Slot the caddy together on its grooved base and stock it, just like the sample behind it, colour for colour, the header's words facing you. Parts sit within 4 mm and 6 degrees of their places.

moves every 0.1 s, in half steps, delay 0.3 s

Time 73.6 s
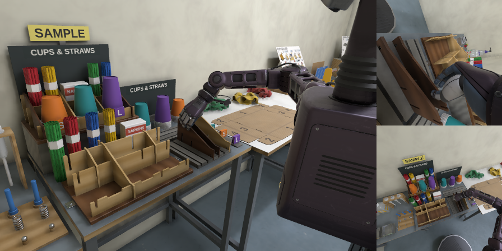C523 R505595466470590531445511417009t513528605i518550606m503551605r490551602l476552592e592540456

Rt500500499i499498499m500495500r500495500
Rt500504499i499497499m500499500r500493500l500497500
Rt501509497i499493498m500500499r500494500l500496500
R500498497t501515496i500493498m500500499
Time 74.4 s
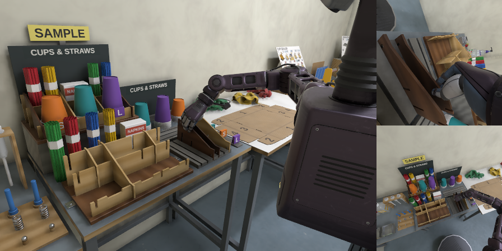C523 R505595466470590531445511417002t513531605i518545606m503544604r490540603l476541592e592540456

R459414459
R444416445
R436426436e444458498
R431434432e436456494
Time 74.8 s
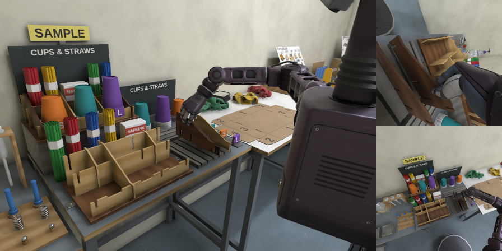C523 R502583463470590532445510417001t513531605i519545606m503544604r489540603l476540592e589536456

R426442429i499493498r501497498e427456490
R422450428e424460485
R418458426e419460478
R417464424
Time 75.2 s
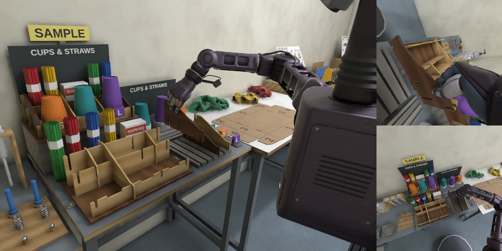C523 R489568450470590532445511417001t513531605i519545606m503544604r489540603l476540592e576528455

R417472424
R415478423
R415484420e412478454
R414490418e413480446
